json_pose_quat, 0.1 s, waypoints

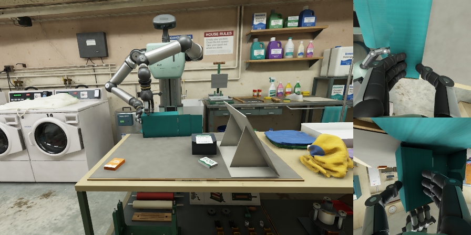R 439 -124 921, 83 43 -36, -45 89 3, 43, tips 0 -31 145, 23 30 147, 0 29 146, -23 34 147. L 508 -90 998, -16 -1 -99, 99 4 -16, 18, tips 0 17 142, 23 -21 146, 0 -19 146, -23 -20 146. Base. Camera 1567 146 1222, -97 -6 -24, -5 100 -4
{"right": {"position": [0.439, -0.124, 0.921], "rotation": [0.549, -0.185, 0.802, 0.143], "gripper": 0.043, "thumb": [0.000, -0.031, 0.145], "index": [0.023, 0.030, 0.147], "middle": [0.000, 0.029, 0.146], "ring": [-0.023, 0.034, 0.147]}, "left": {"position": [0.508, -0.090, 0.998], "rotation": [0.055, -0.689, -0.720, 0.059], "gripper": 0.018, "thumb": [0.000, 0.017, 0.142], "index": [0.023, -0.021, 0.146], "middle": [0.000, -0.019, 0.146], "ring": [-0.023, -0.020, 0.146]}, "base": [0.000, 0.000, 0.000]}

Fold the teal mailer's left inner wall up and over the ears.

{"right": {"position": [0.449, -0.122, 0.919], "rotation": [0.560, -0.117, 0.816, 0.084], "gripper": 0.039, "thumb": [0.000, -0.029, 0.145], "index": [0.023, 0.027, 0.147], "middle": [0.000, 0.026, 0.146], "ring": [-0.023, 0.029, 0.147]}, "left": {"position": [0.505, -0.090, 0.992], "rotation": [0.059, -0.691, -0.718, 0.061], "gripper": 0.026, "thumb": [0.000, 0.022, 0.145], "index": [0.023, -0.020, 0.146], "middle": [0.000, -0.020, 0.146], "ring": [-0.023, -0.022, 0.147]}}
